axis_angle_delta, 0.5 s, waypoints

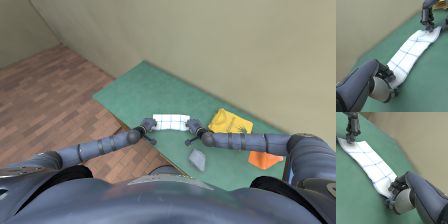R 433 -121 822, 20 8 -98, 91 36 22, 22, tips 15 28 124, 21 66 125, 4 65 125, -12 66 122, -28 68 109. L 426 119 822, 20 -8 -98, -91 36 -22, 22, tips 15 -28 124, 21 -65 125, 4 -65 125, -13 -66 122, -28 -68 109. Base. Head 3 58. Camera 119 4 1528, 53 3 -85, 5 -100 0

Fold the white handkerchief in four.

right position: -1.7 -0.6 1.5; rotation: -0.34 0.81 0.48 9.0; gripper: 2.6; thumb: 0.0 -0.3 0.0; index: 0.0 0.2 0.0; middle: 0.0 0.3 0.0; ring: 0.0 0.2 0.0; little: 0.0 0.2 0.0
left position: -1.8 1.2 1.3; rotation: 0.39 0.80 -0.46 9.2; gripper: 2.6; thumb: 0.0 0.3 0.0; index: 0.0 -0.3 0.0; middle: 0.0 -0.3 0.0; ring: 0.0 -0.3 0.0; little: 0.0 -0.3 0.0
base: 0.0 0.0 0.1
head: -0.2 0.0
